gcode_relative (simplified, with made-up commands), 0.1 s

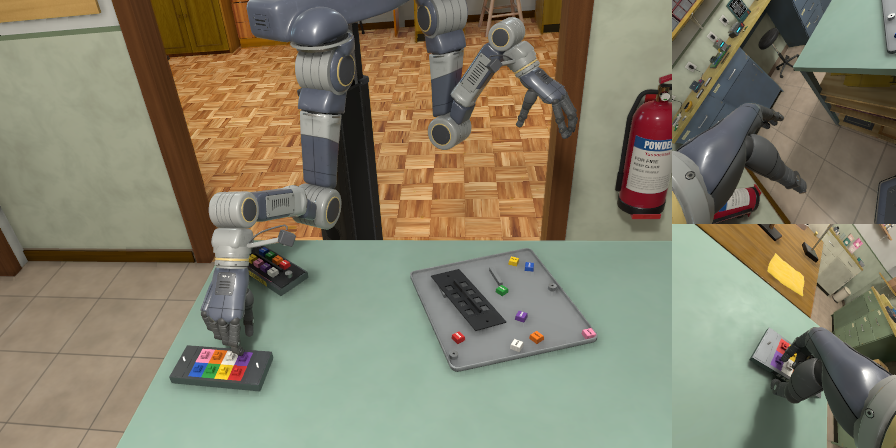R 238 -646 43, 0 -1 -100, 52 -86 1, 19, tips 15 23 124, 15 70 124, 7 43 74, -10 40 66, -22 39 59. L 370 204 137, 0 0 -100, -100 0 0, 96, tips 15 12 123, 21 -106 124, 4 -106 125, -13 -107 122, -28 -104 102. Base. Camera 940 -1014 775, -62 56 -55, 72 68 -12

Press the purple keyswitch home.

T1 G91 G1 X0.5 Y-1.4 Z7.8 A-0.8 B-0.6 C0.0 S19.6
T1 M100 (index) 1.0 0.5 0.6
T2 G91 G1 X0.3 Y-0.4 Z-0.1
